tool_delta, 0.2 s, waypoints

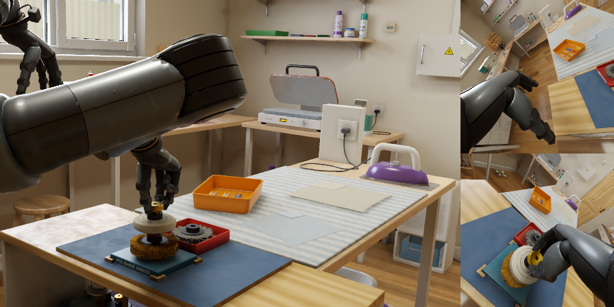R -141 314 1022, -1 100 -1, 45 1 89, 28, tips 17 23 123, 25 68 124, 6 66 124, -13 42 57. L -419 98 1145, 0 100 0, -30 0 -95, 96, tips 17 13 122, 29 -106 123, 6 -107 125, -18 -107 121. Camera 1291, 1 19 98, 100 -4 0

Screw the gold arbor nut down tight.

R501500501500499554485t502514497i499493498m500492497r500500500 L500500500
